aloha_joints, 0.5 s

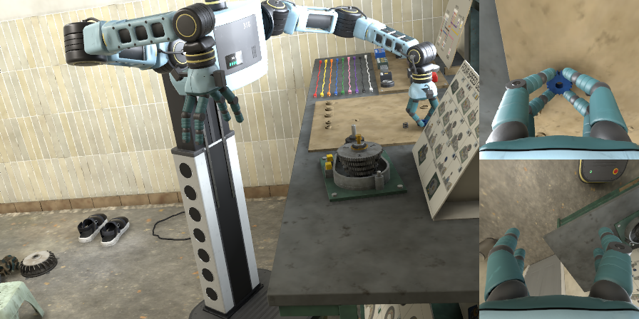R joints 7 108 2 106 -70 94 106, 389 -438 315, 0 0 -100, 0 100 0, 112, tips 19 -66 131, 19 66 131, -19 66 131, -19 -66 131. L joints 63 62 -81 78 -99 72 -127, 496 412 33, 1 0 -100, -80 -60 0, 8, tips 19 12 130, 19 -12 130, -19 -14 131, -19 14 130. Torso joints 778. Base. Camera 1171 -1222 677, -63 68 -37, 77 62 -16
[1.098, 1.086, -1.418, 1.359, -1.733, 1.257, -2.217, 0.08, 0.019, 0.012, 0.130, 0.019, -0.012, 0.130, -0.019, -0.014, 0.131, -0.019, 0.014, 0.130, 0.124, 1.890, 0.038, 1.851, -1.219, 1.637, 1.849, 1.00, 0.019, -0.066, 0.131, 0.019, 0.066, 0.131, -0.019, 0.066, 0.131, -0.019, -0.066, 0.131, 0.778, 0.000, 0.000, 0.000]

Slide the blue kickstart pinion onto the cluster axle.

[1.187, 1.056, -1.394, 1.717, -1.783, 1.436, -1.840, 0.00, 0.019, 0.004, 0.127, 0.019, 0.001, 0.124, -0.019, 0.001, 0.124, -0.019, 0.000, 0.125, 0.123, 1.890, 0.038, 1.851, -1.219, 1.636, 1.849, 1.00, 0.019, -0.066, 0.131, 0.019, 0.066, 0.131, -0.019, 0.066, 0.131, -0.019, -0.066, 0.131, 0.778, 0.000, 0.000, 0.000]
